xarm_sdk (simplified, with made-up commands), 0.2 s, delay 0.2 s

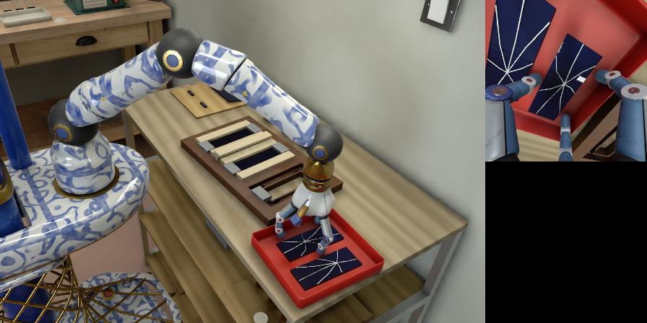R 410 -445 860, 0 1 -100, 12 99 1, 96, tips 0 -51 146, 51 28 146, -51 28 146. Base. Camera -147 -930 1592, 48 64 -59, 81 -58 3
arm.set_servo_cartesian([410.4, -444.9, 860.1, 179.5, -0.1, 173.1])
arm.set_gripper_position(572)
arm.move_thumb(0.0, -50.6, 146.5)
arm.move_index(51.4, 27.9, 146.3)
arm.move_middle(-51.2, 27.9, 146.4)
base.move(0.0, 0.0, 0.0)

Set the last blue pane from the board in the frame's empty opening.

arm.set_servo_cartesian([414.0, -436.2, 909.1, 179.2, -0.3, 171.6])
arm.set_gripper_position(482)
arm.move_thumb(0.0, -51.8, 147.0)
arm.move_index(44.8, 26.5, 147.2)
arm.move_middle(-45.6, 26.4, 147.1)
